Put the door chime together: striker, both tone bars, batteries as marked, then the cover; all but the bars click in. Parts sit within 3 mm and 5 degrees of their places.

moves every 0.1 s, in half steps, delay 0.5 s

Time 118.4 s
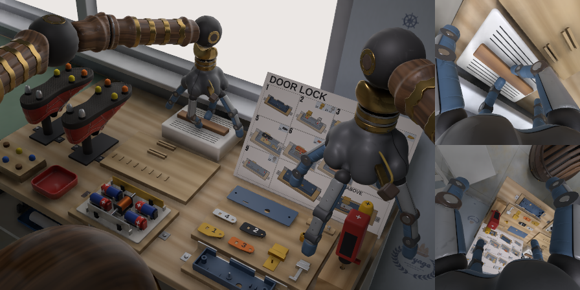C537 R562649401500600500429500571195t500390679i609500679m500609679r391500679e582591299 L499716560500600500447500415023t500523677i621500674m500480676r377500674e414626501

L446470410e427476502
L447486406e432482498
L449492405e438486497
L450498403e444492495
L450496403e448494494
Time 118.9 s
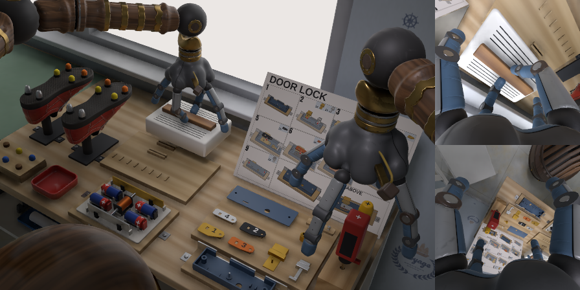C537 R562649401500600500429500571195t500390679i609500679m500609679r391500679e582592299 L487701545500600501447501415023t500523677i616500677m500480676r379500675e390614504

L448498401e451494492
L450500401e453496492
L450502403e455500491
L448504403e463502491
L449508405e463502491
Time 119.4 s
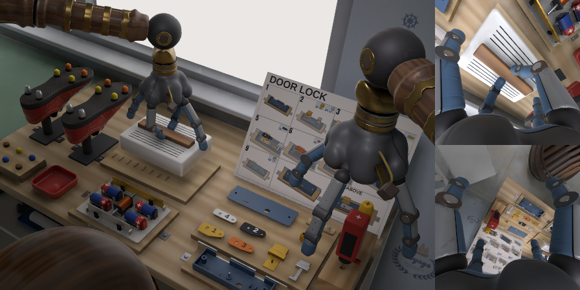C537 R562649401500600500429500570195t500390679i609500679m500609679r391500679e582592299 L473700519500600501447501415023t500523677i616500677m500480676r379500675e371609503

L452512408e472504492
L459514425e479506494
L470514446
L483508468
L491502486
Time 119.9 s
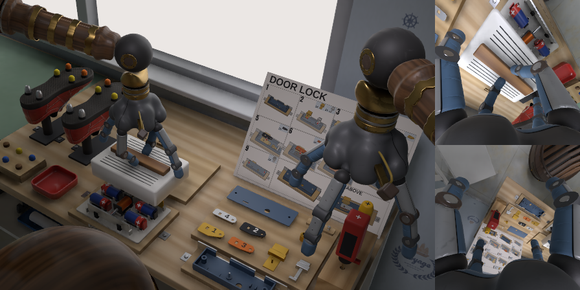C537 R562649401500600500429500570195t500390679i609500679m500609679r391500679e582592299 L459701492500600501447501415023t500523677i616500677m500480676r379500675e357608499

L496500495
Lm498540468r501500500
hold
hold
Lm500540468r503500501
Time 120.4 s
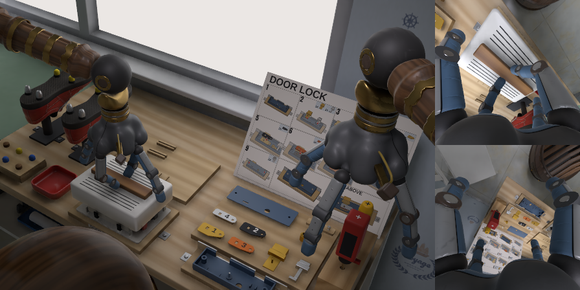C537 R562649401500600500429500570195t500390679i609500679m500609679r391500679e583592299 L452704479500600500447500415023t500523677i616500677m500480676r379500675e352609498

hold
L499498498
Lm502540468r502500501
hold
hold
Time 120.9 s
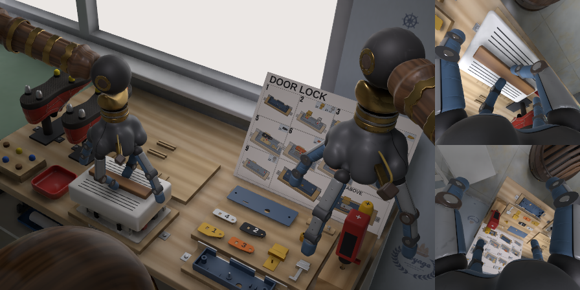C537 R562649401500600500429500570195t500390679i609500679m500609679r391500679e582592299 L452704479500600500447500415023t500523677i616500677m498480676r381500676e352609498

L501514497502506499500t500463472m501548457
L503530497503512497500t500461470m501550454
L503534497503510497500m501550453
L499532498t500461470
L499526498e509512503
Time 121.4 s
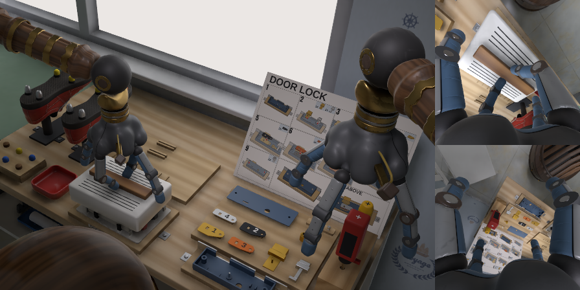C537 R562649401500600500429500570195t500390679i609500679m500609679r391500679e582592299 L452704479500600500447500415023t500523677i616500677m499480676r384500677e352609498

L499520498e511512503
L499516496e507516502
L499516496e507514502
L497518499e508510504
L498524501e509514501
